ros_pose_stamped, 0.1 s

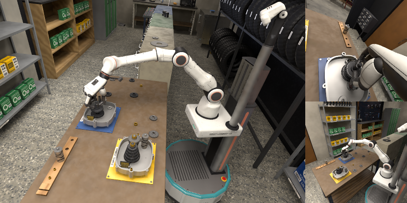R 836 29 95, 0 4 -100, 82 57 3, 10, tips 24 43 155, 25 86 157, 9 64 89, -14 61 80, -31 59 72. Base. Camera 703 1018 839, -18 -80 -57, -98 15 10
pose: {position: {x: 0.8362, y: 0.0289, z: 0.0946}, orientation: {x: -0.463, y: -0.886, z: -0.020, w: 0.010}}
gripper: {position: 0.0103}
thumb: {thumb_x: 0.0242, thumb_y: 0.0431, thumb_z: 0.1552}
index: {index_x: 0.0250, index_y: 0.0856, index_z: 0.1573}
middle: {middle_x: 0.0093, middle_y: 0.0638, middle_z: 0.0891}
ring: {ring_x: -0.0143, ring_y: 0.0612, ring_z: 0.0801}
little: {little_x: -0.0313, little_y: 0.0589, little_z: 0.0724}
base: {forward: 0.0000, left: 0.0000, turn_left: 0.000}

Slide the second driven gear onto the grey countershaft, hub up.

pose: {position: {x: 0.8364, y: 0.0282, z: 0.0799}, orientation: {x: -0.464, y: -0.886, z: -0.021, w: 0.008}}
gripper: {position: 0.0000}
thumb: {thumb_x: 0.0261, thumb_y: 0.0602, thumb_z: 0.1473}
index: {index_x: 0.0277, index_y: 0.0698, index_z: 0.1485}
middle: {middle_x: 0.0092, middle_y: 0.0638, middle_z: 0.0890}
ring: {ring_x: -0.0146, ring_y: 0.0608, ring_z: 0.0803}
little: {little_x: -0.0300, little_y: 0.0591, little_z: 0.0730}
